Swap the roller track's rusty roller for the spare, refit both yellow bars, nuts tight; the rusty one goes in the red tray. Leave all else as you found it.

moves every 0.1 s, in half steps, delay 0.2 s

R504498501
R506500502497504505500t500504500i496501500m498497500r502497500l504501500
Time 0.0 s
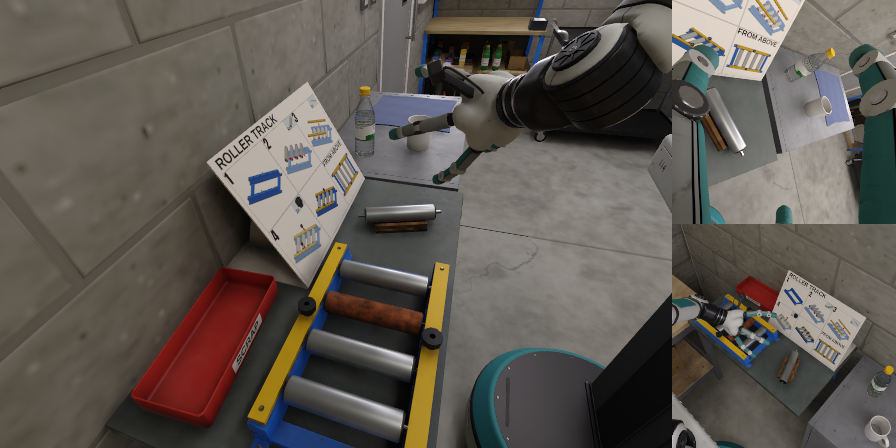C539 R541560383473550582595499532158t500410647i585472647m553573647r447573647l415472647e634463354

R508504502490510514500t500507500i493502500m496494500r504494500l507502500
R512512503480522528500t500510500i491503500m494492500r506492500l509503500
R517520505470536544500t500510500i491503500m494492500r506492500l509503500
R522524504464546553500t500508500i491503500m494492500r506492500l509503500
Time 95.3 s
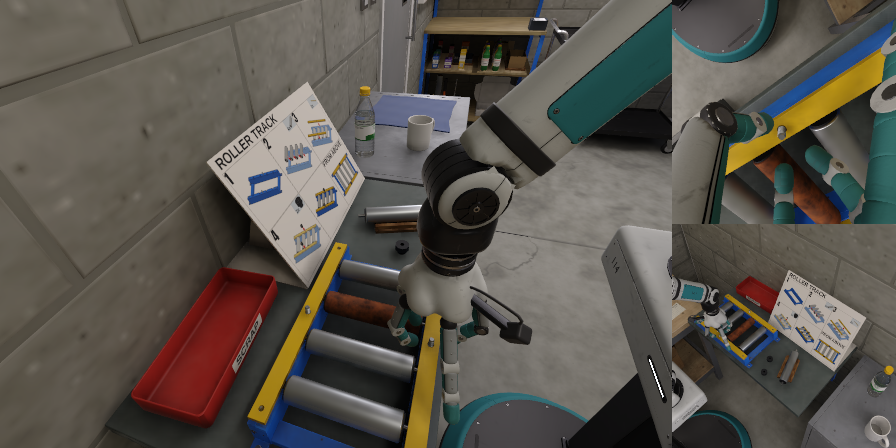C539 R528613320500600501405500532038t500473646i610464632m516522647r484522647l390464632e599478319

R502516501
R501506502
hold
hold
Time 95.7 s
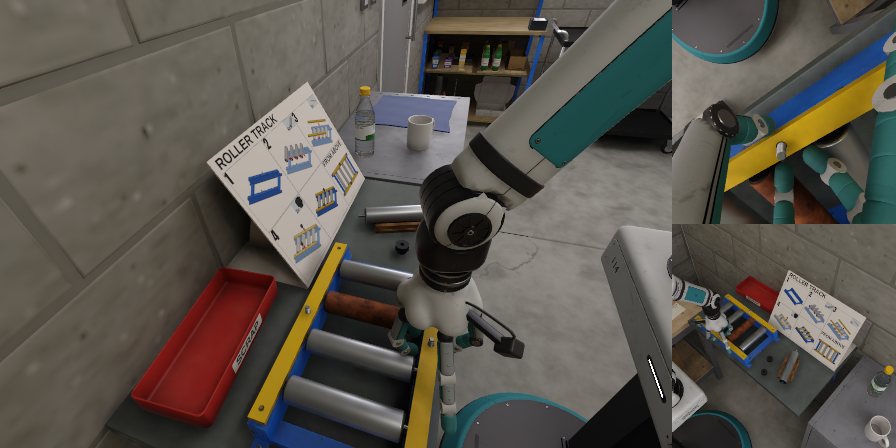C539 R528617320500600501405500532036t500474646i611464631m515521646r485522646l390464632e596479319

Rr499500500
Rt500501500m499498500r500499500l498499497
Rt500505500m497496500r502496500
Rt500508500m495493500r504493500
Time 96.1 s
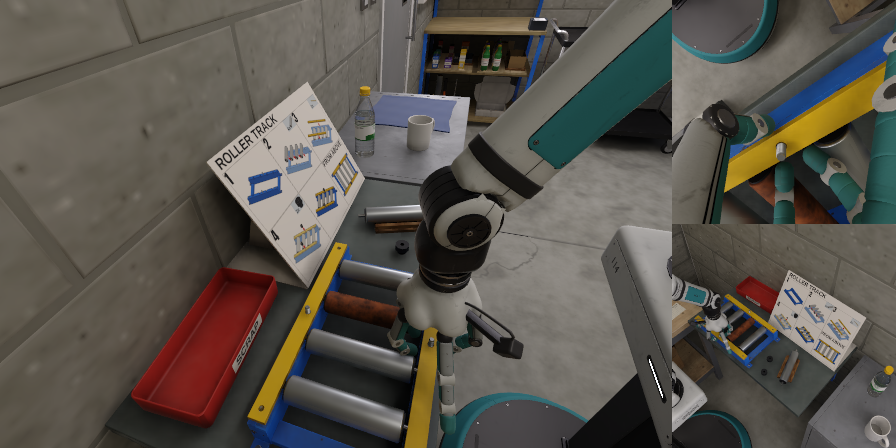C539 R528618320500600501405500532036t500474646i611464631m515521647r485521646l390464632e596479319

Rt500505500m497496500
Rt500499500m497495500r503496500
Rt500505498i501500499m498496498r502498499
Rt500513494i499500501m494491495r505493495l498500498
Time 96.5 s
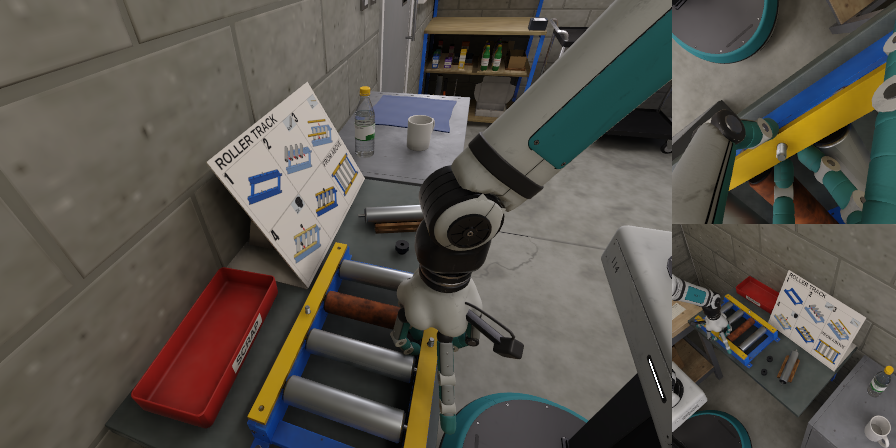C539 R528618320500600501405500532026t500478647i611464631m512517647r488517647l391465633e596479319

R504500501t500520490i496501503m491487491r508488492l501500501
Rt500520488i494502505m491485490r508487491l504501503
Rt500520488i494502505r507486491l505501504
Ri494502505m493484491r506485492l505502504
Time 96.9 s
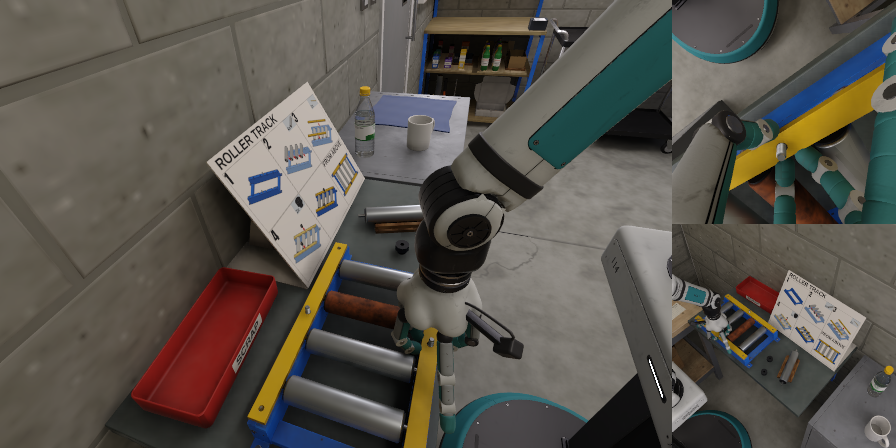C539 R528618320500600501405500532022t500480647i608465634m509516646r490516646l393465635e596479319

Rt500519489i494502505m494484491l505502504
R502496501i496501503r505485492l503501502
R502486501
R502476501
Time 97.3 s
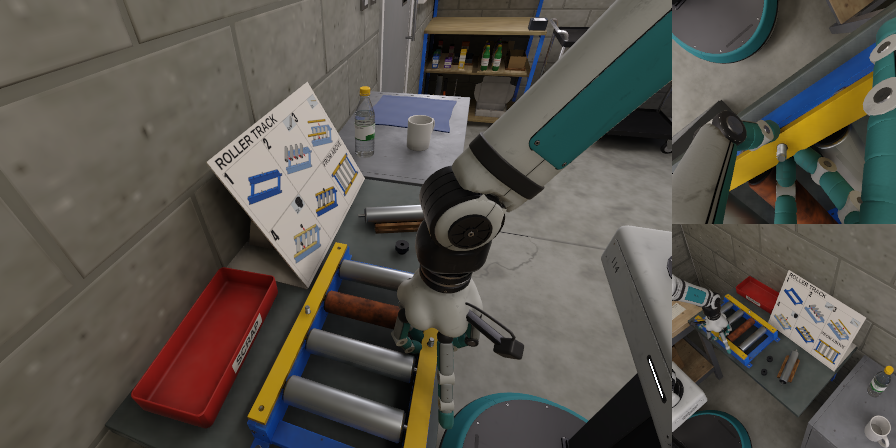C539 R528618320500600501405500532021t500480646i602467639m509516646r491516646l398467639e596479319

R501464502m495483491r504484492
R501460502
R502462501
R502466501m497483491
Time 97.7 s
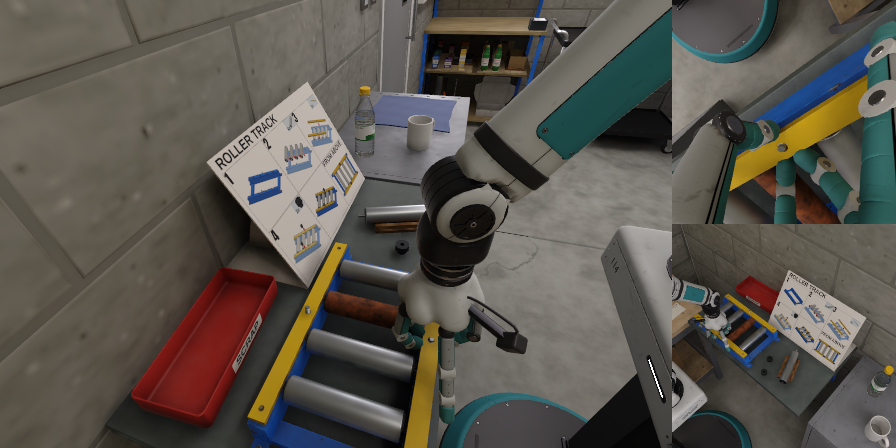C539 R528612320500600501405500532021t500480646i600467640m508515646r491515646l403468642e601477319

R502478501
R501490502r503484492l497499498
hold
hold
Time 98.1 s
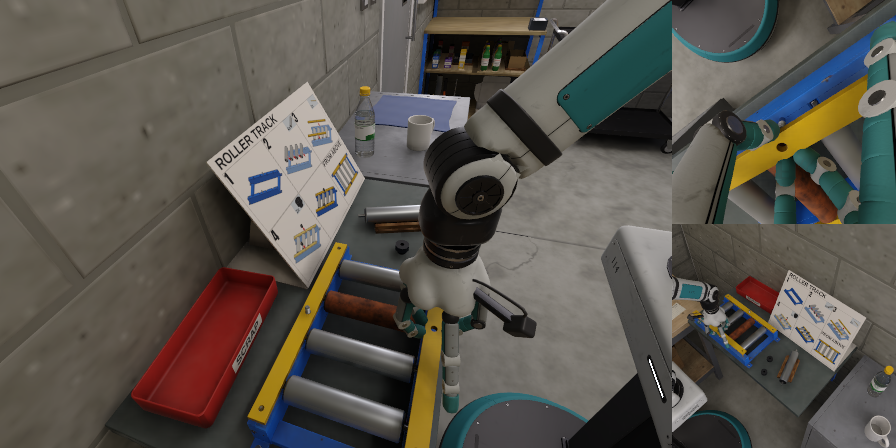C539 R528607320500600501405500532021t500480647i600467640m509515646r491515646l403468642e604476319

Rt500520488m498483492r502484492
hold
R505498512498496499500
R509498529498490499500
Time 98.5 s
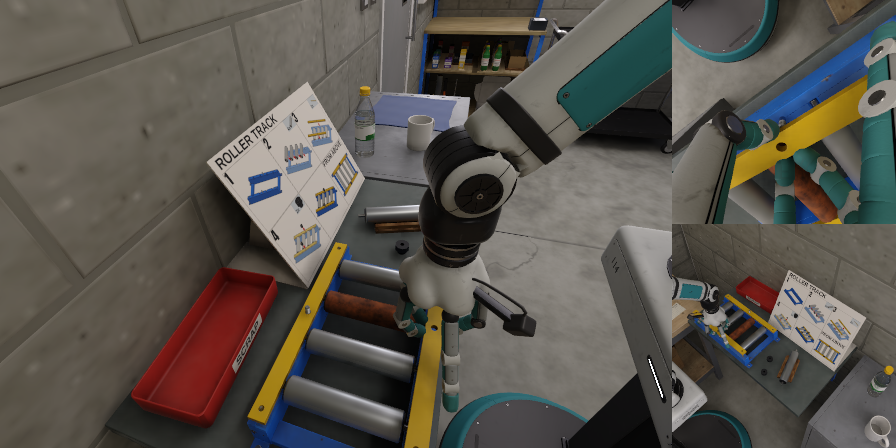C539 R528607320500600501405500532021t500479647i600467640m509514646r490514646l401468641e604476319

R515498555500480500500
R523498580500468500500t500521488m499483492r501484492
R528498598500460500500
R529498605502458501500
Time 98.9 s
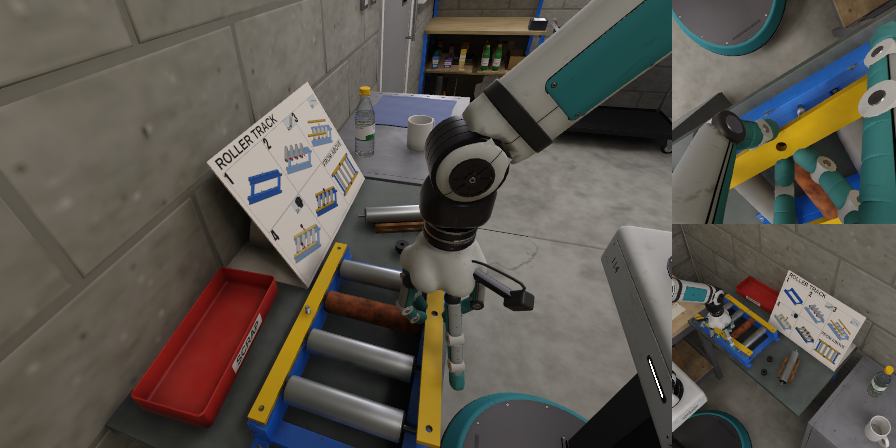C539 R531607331501600500402501518020t500479647i600467640m509514646r490514645l401468641e605476321

R528498606502458501500
R528498608502458501500m500483492r500485493
R528498608502458501500
R528498608502458501500
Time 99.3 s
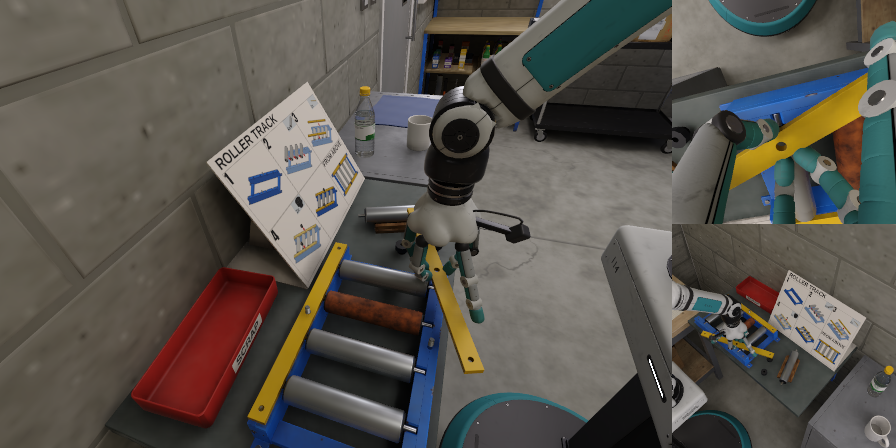C539 R537607353500600500401500487020t500479647i600467640m509514646r490514645l401468641e606476325

R528498606502458501500
R528498606502456499500
R528500606502456499500m501483492r499485493
R528500608502458501500
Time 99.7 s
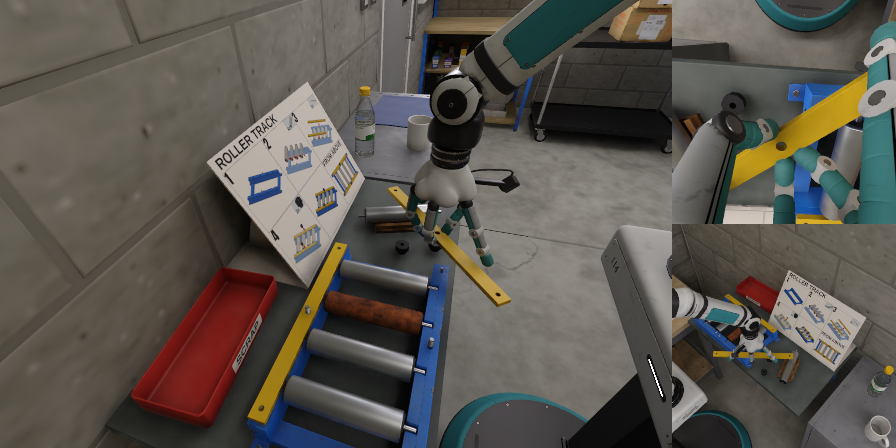C539 R542607376500600499410500456020t500479647i600467640m509514646r490514645l401468641e604477331

R528498608502458501500
R528498608502458499500
R528498606502458499500t500522487m501484493r498485494
R528498606502456501500
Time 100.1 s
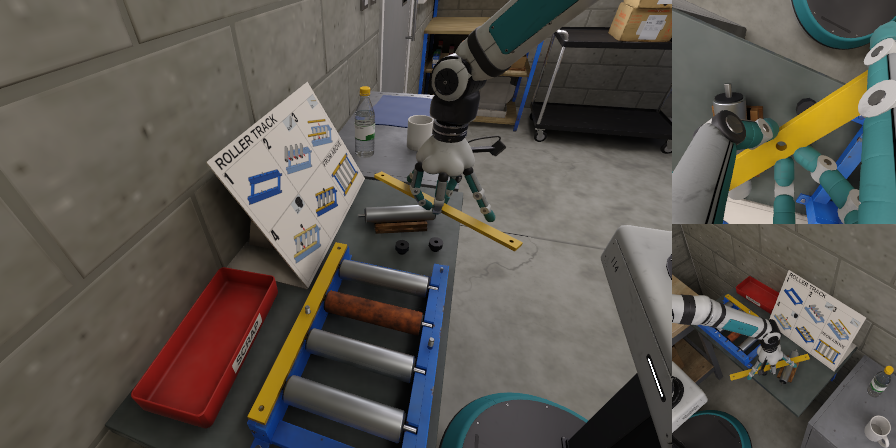C539 R548608399500600499428499430020t500479647i600467640m510514646r490514645l401468641e601480341

R528498606502456501500
R528498606502458501500
R523512593502464501500
R519534569502472499500m502484493r497485494
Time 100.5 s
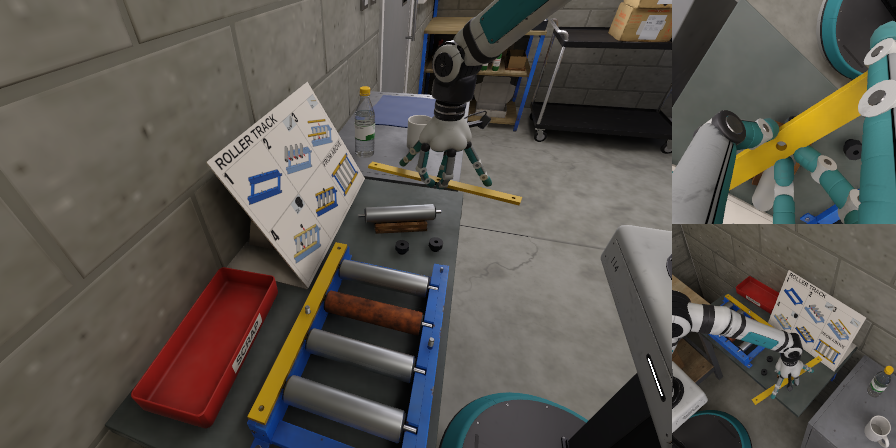C539 R554608422500600499454499411021t500479647i600467640m510514646r490514645l401468641e599485353

R512554542502482499500
R504568516
R502566501
R501552496t500523486m503484493r496485494
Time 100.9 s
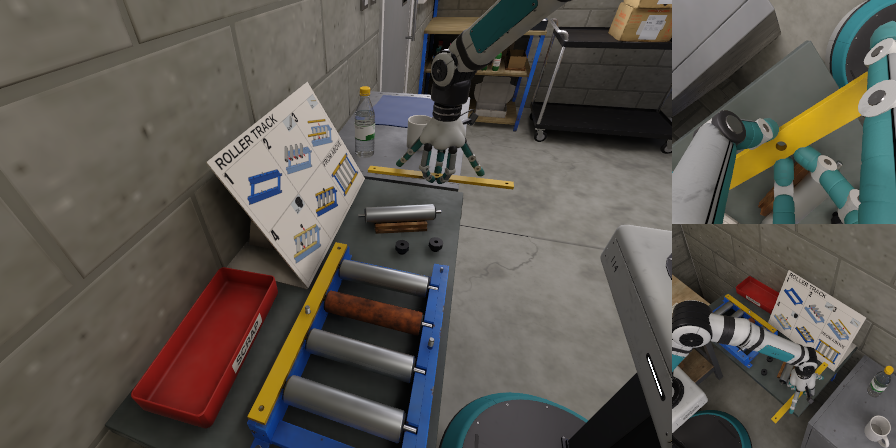C539 R556617433500600499467500405021t500479647i600467640m510514646r490514645l401468641e596490362

R501536496
R501526496
R502514499
R502504499
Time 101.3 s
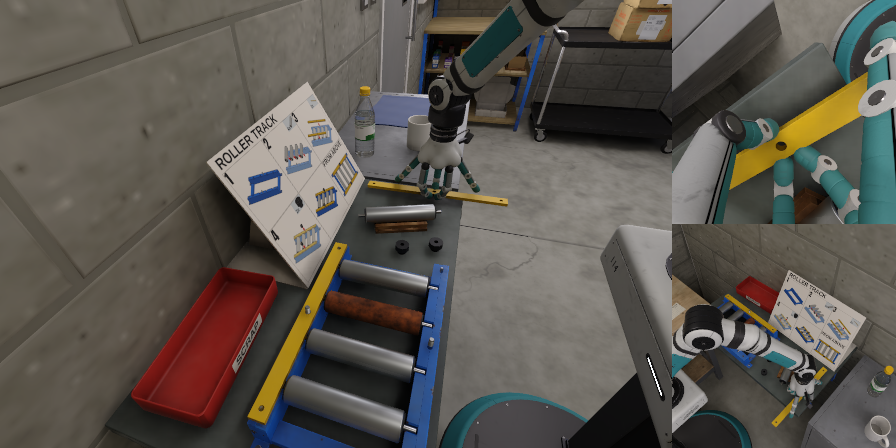C539 R556628433500600500467500406021t500479647i600467640m510514646r490514645l401468641e593495368

hold
Rm504484494r496485495
hold
Rt500512494m499494498r500494498
Rt500499500m499500500r500500499l499500500
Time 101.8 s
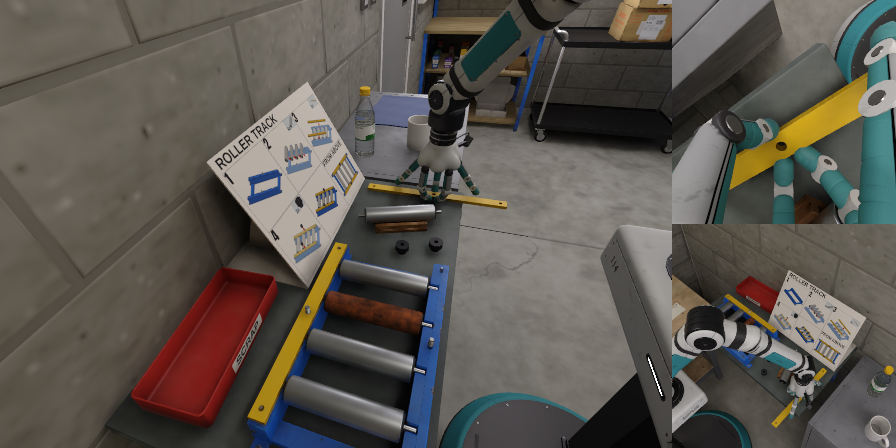C539 R556629433500600500467500406021t500479647i600467640m510514646r489514646l401468641e593496369

Rm500500499r500500499
R501496498t500499500m502499499r499500499
Rt500499500m502499500
R502494499m502500500r499500500l501500501
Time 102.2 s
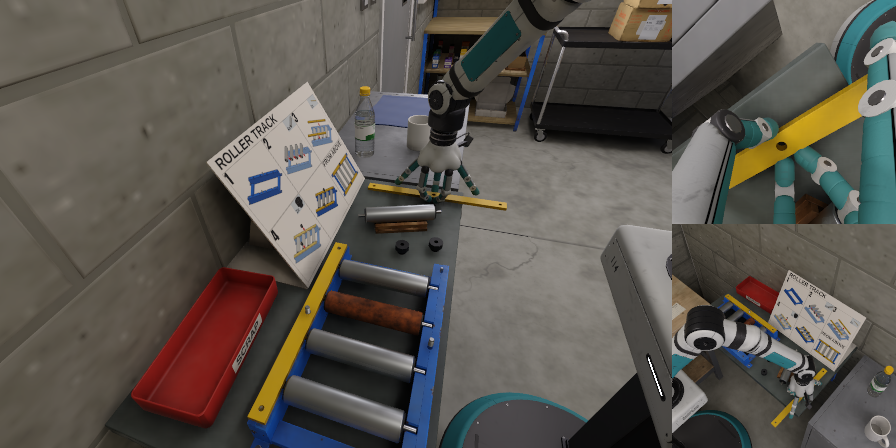C539 R556629433500600500467500406024t500477647i600467640m509516646r489516646l401468641e593496368

R502486499t500495499i501500499m504504499r497503500l500500501
R502470499i506498495m505506500r496505501l493498495
R502446499t500498500i505498496l494498495
R501418498i512496490m502503501r498503501l490496491
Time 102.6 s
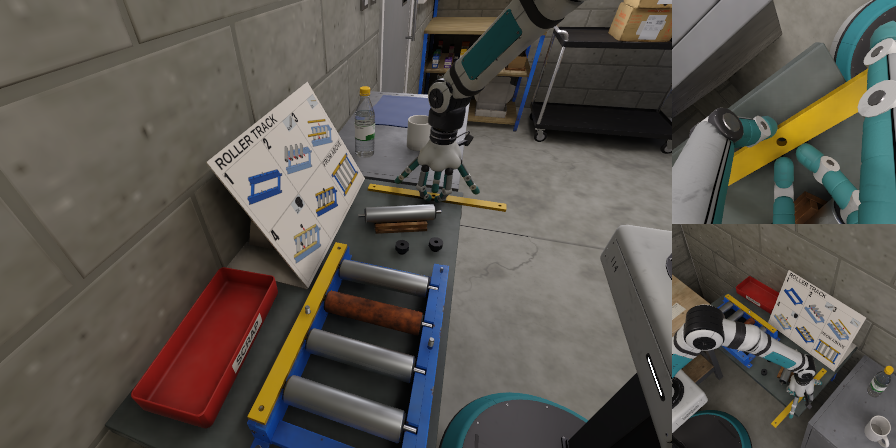C539 R556628433500600500467500406027t500476647i600467640m512516646r488516645l401468640e593495368

R496408493501502502500l492497493
R488414482503506503500i508498493l493498494
R474434466509514506500i504499497
R456458447513524512500i504499497
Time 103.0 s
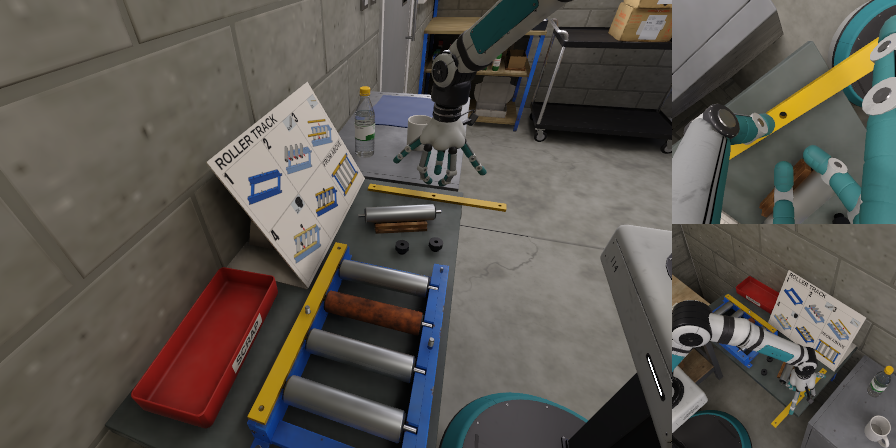C539 R556613432499600501467501406036t500473647i606465635m515521646r485520646l391464633e597489361

R444478430516532519500l499500499
R436488421517536523500i503499497
R434492419514536526500i503499497
R434494421510536532500i504499497
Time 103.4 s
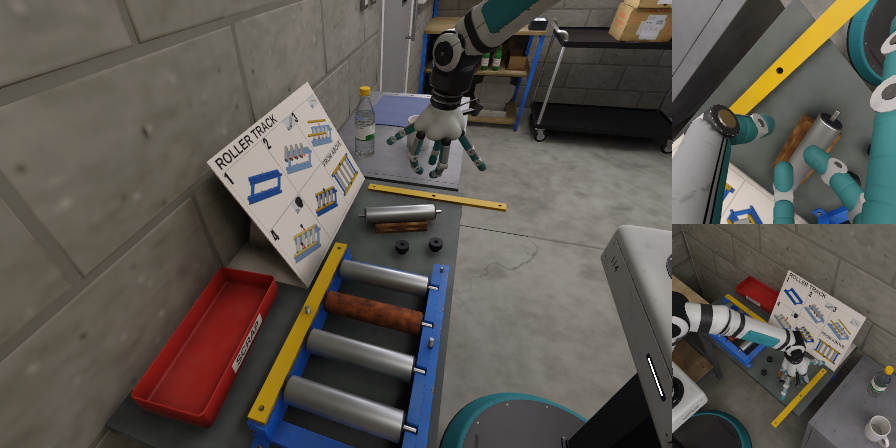C539 R545603420490599513448506415036t500474647i610464632m516521646r485521646l388464630e601481344

R434496421507534535500
R434496421503534536500i502499498r500501500
R434496421497532536500
R434496421491532535500
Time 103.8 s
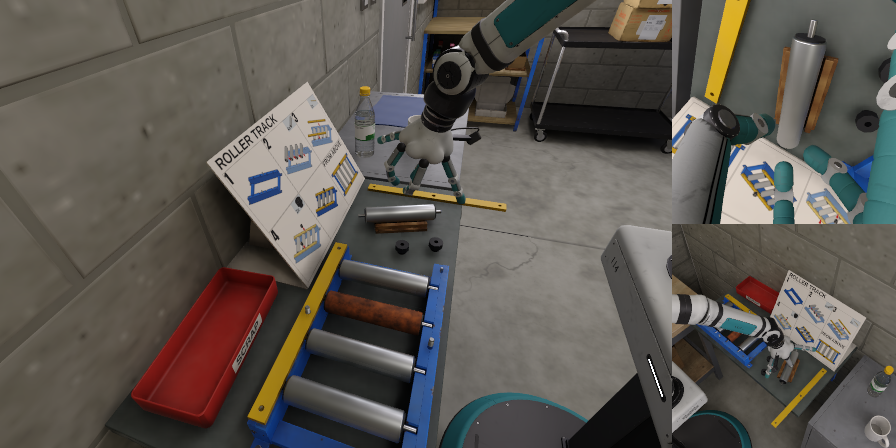C539 R531602405476594524429500429036t500474647i612464630m515521646r485521646l388464630e603478336

R436496419482532528500
R437498417476530521500
R437500417471530509500
R439500416467532500500
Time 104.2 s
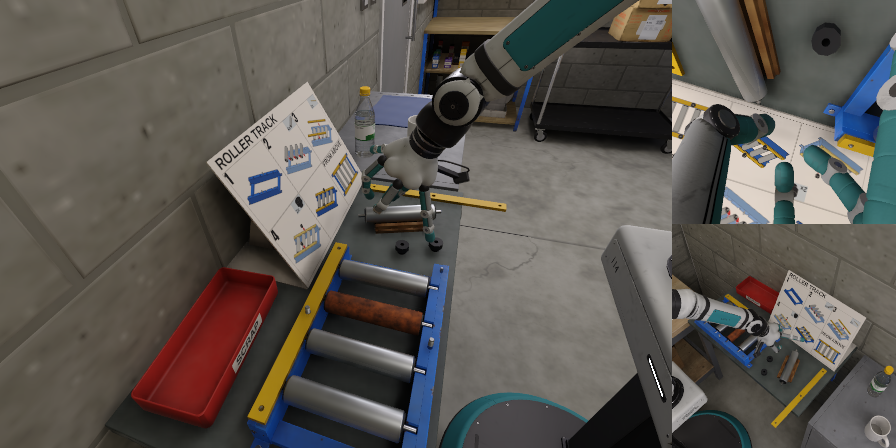C539 R516601388460588527416478450037t500474647i613463629m515521646r485521646l388464629e604477330

R440502414465534491500
R442504413467536485500
R442504413468536479500
R442504415471536476500
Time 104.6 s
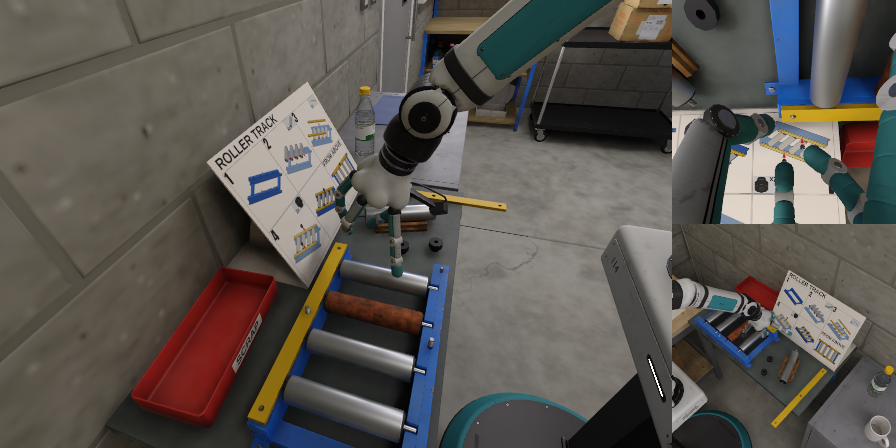C539 R502601367466593515407469482037t500474647i613463629m515521646r485522646l388464629e595479328

R442504415477538476500
R442504415482538475500
R449504425486534476500
R462508440491528479500
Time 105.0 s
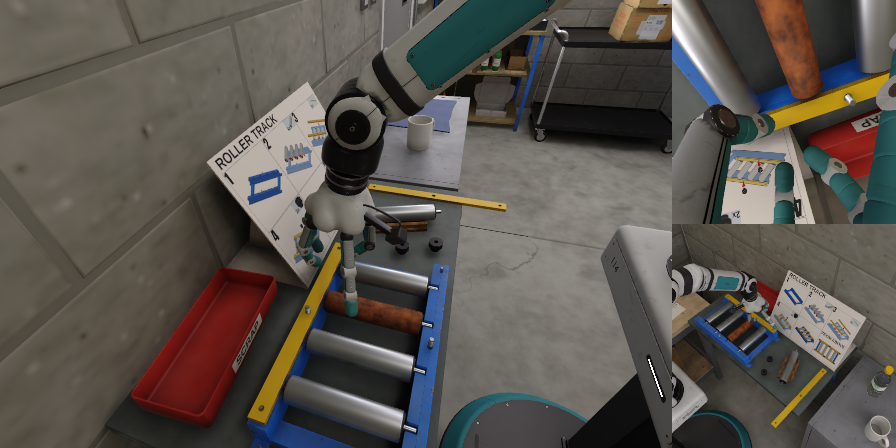C539 R489603348486599505402485514037t500474647i613463629m515521646r485522646l388464629e579486327

R475514460495518486500
R489520480498508493500
R499516496
R502508501
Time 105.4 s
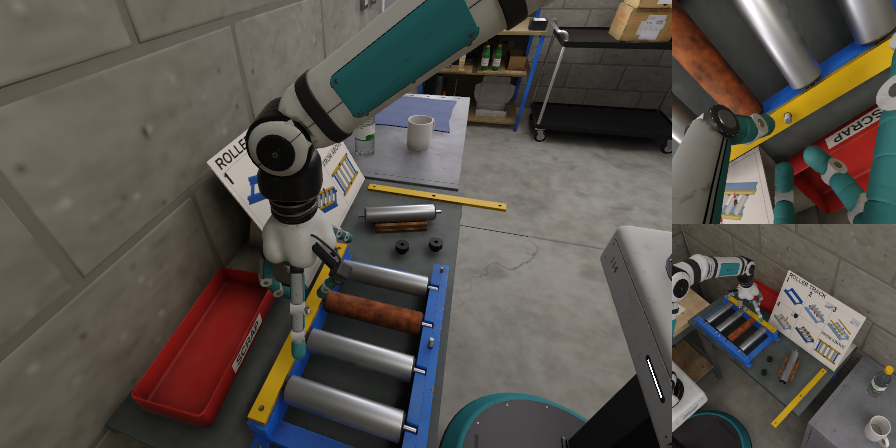C539 R481606336500600501405500532037t500474647i613463629m515521646r485522646l388464629e569492325

hold
hold
hold
R504512501
R504526501
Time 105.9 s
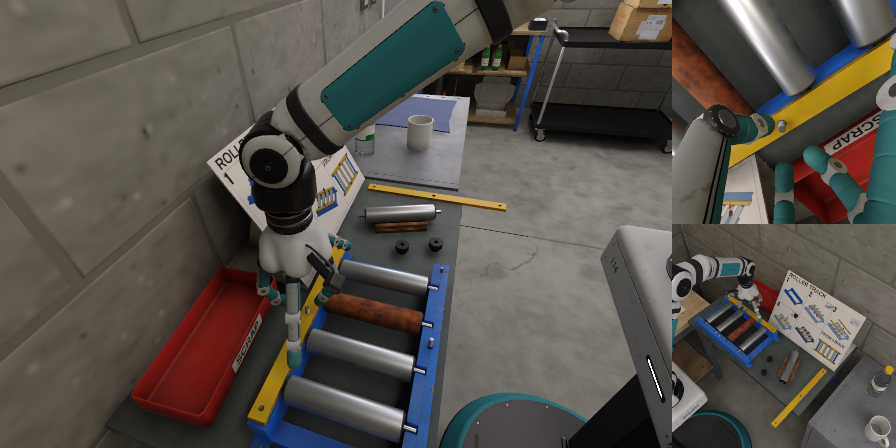C539 R481607336500600500405500532037t500474647i613463629m515521646r485522646l388464629e568493325

R502534501
R501534502
R504530501
R504522501
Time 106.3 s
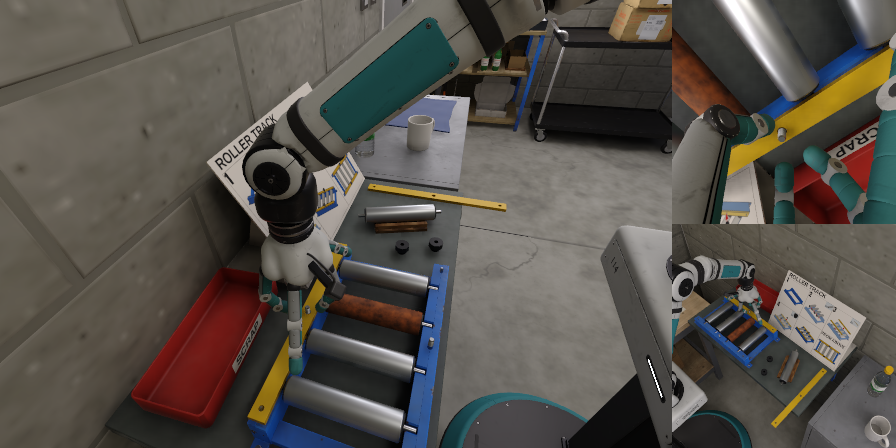C539 R481612336500600500405500532037t500474647i613463629m515521646r485522646l388464629e566494325

R504512501
hold
hold
hold
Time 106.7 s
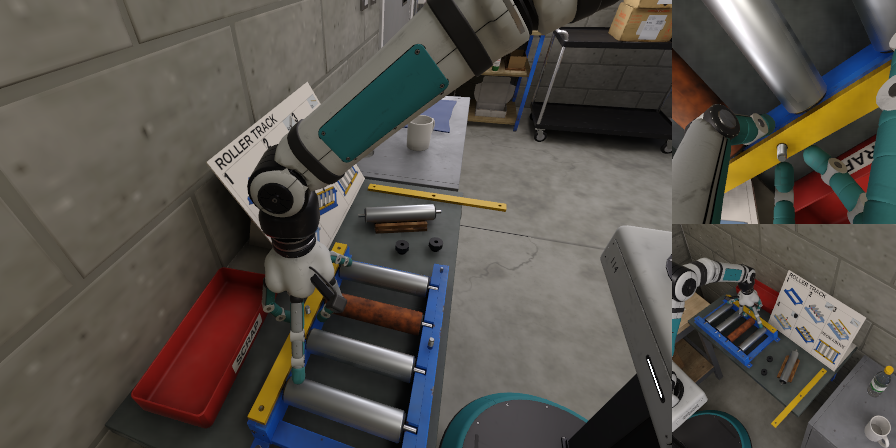C539 R481618336500600500405500532037t500474647i613463629m515521646r485522646l388464629e564496326

hold
Rt500502500m499499500r501499500
Rt500506500m497496500r503496500
Rm495493500r505493500
Rt500506500m497496500r503496500
Rt500501499m497496500r503495500
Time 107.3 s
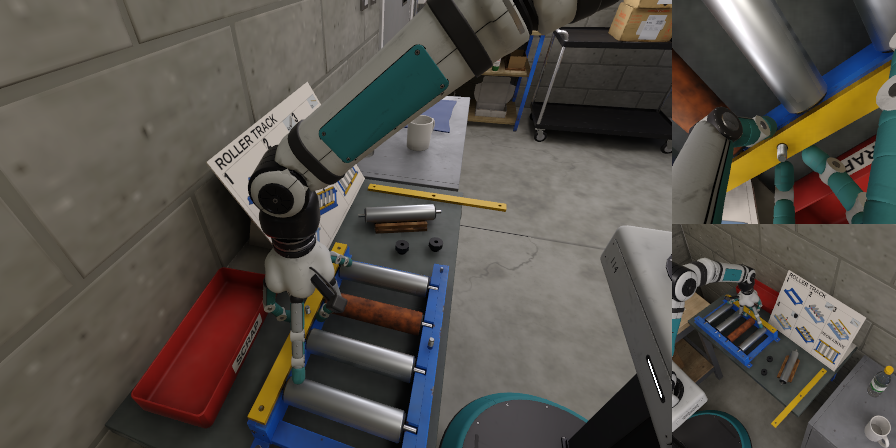C539 R481618336500600500405500532029t500478647i613463629m513518647r487518647l388464629e564496326

Rt500505498m498497499r502497499
Rt500512494i497501502m494492495r505492495l504501503
Rt500519489i494502505m492488491r508488491l506502505
Rt500521488i494502505m491486491r509486491l506502505
Ri494502505m494487492r507487492l506502505
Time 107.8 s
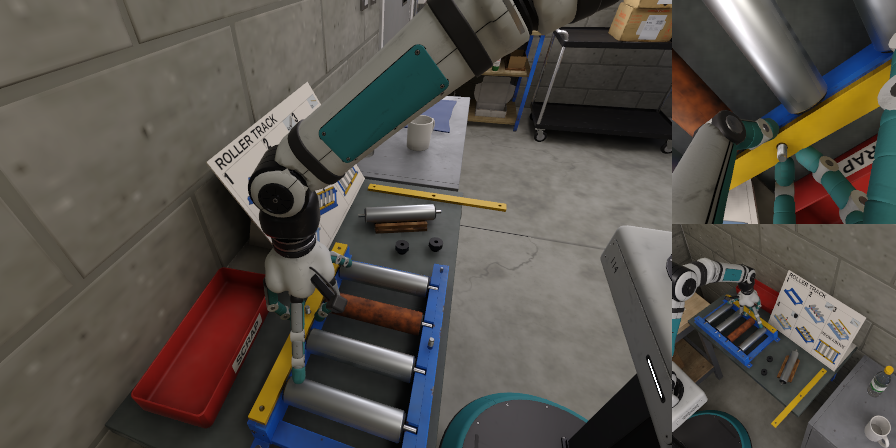C539 R481618336500600500405500532022t500479647i611464631m510516646r490515646l390464631e564496326

Ri494502505l506502505
R501496502i494502505m495486493r505486493l506502504
R501494502i494502504m496486493l506502504
R502486501i494502504l506502504
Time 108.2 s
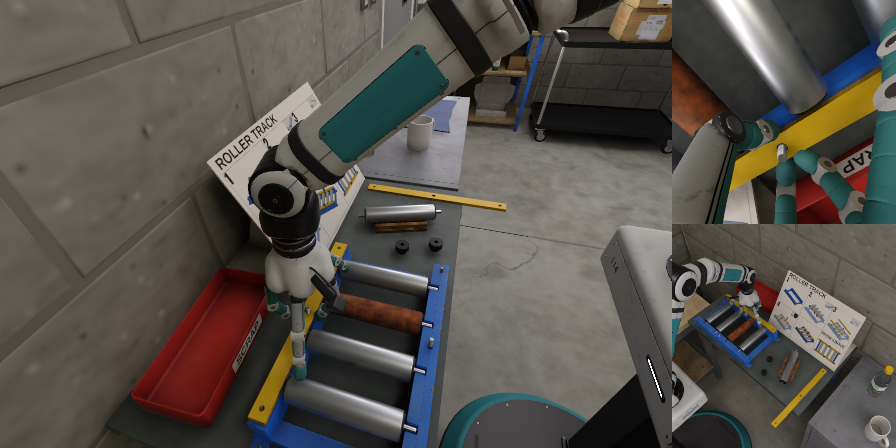C539 R481618336500600500405500532021t500480646i603466637m509515645r492515645l397467637e564496326

R502476501i494502504r504485492l507502504
R502466501i494502504l507502504
R504460501l507502504
R504460501i498501501m497485493r504485492l506502503
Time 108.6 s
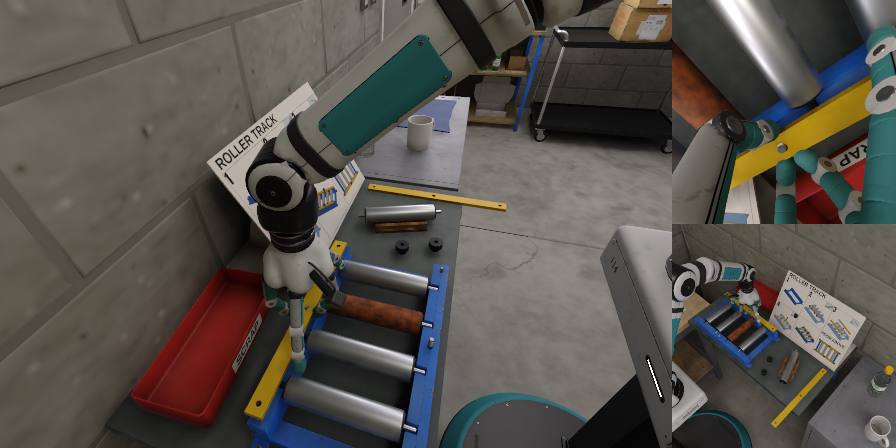C539 R481614336500600500405500532021t500480646i597468641m509515645r491515646l404469641e565495326

R504466501
R502480501
Ri498501501r503485492
hold
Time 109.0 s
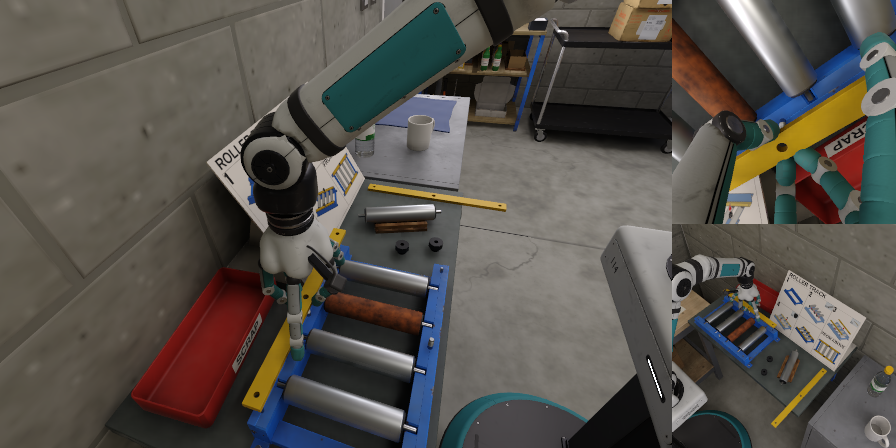C539 R481607336500600500405500532021t500480647i594469643m509515646r491515646l410471645e568492325

hold
R503496503i498501501m498485492r502485492
hold
R503496503
